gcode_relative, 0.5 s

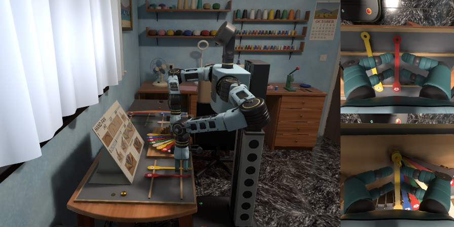R 331 30 57, 0 13 -99, 1 99 13, 13, tips 19 -15 109, 19 14 109, -19 15 109, -19 -14 109. L 300 393 44, 0 0 -100, -1 100 0, 13, tips 19 15 109, 19 -14 109, -19 -15 109, -19 14 109. Base. Camera 320 1376 662, 3 -95 -32, -100 -3 1

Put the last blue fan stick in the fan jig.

T1 G91 G1 X-4.9 Y-74.9 Z38.7 A-0.6 B-0.1 C0.0 S13.5
T2 G91 G1 X-0.5 Y-0.1 Z-0.1 A0.0 B0.0 C0.0 S13.4
